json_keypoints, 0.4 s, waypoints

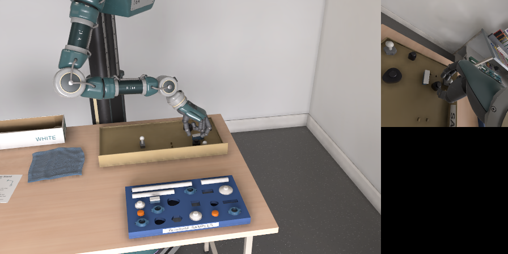R 361 -40 802, -1 1 -100, 87 49 0, 33, tips 15 23 124, 24 71 125, 6 71 125, -10 40 66, -21 39 60. Base. Camera 1059 -1209 1600, -46 74 -49, 85 52 0
{"arm": {"points": [361.3, -40.8, 921.9, 337.5, -53.2, 802.0, 383.5, -27.0, 801.9], "thumb": [15.0, 23.0, 124.3], "index": [23.5, 70.9, 125.2], "middle": [6.1, 70.9, 125.1], "ring": [-10.1, 40.1, 66.3], "little": [-21.4, 39.2, 59.9]}, "base": [0.0, 0.0, 0.000]}

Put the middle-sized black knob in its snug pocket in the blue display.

{"arm": {"points": [361.6, -40.9, 919.8, 337.8, -53.4, 799.8, 384.1, -26.9, 799.8], "thumb": [15.1, 22.6, 124.4], "index": [23.5, 71.0, 125.2], "middle": [6.0, 71.0, 125.1], "ring": [-10.3, 40.2, 66.5], "little": [-21.0, 39.2, 60.4]}, "base": [-0.1, 0.1, 0.000]}
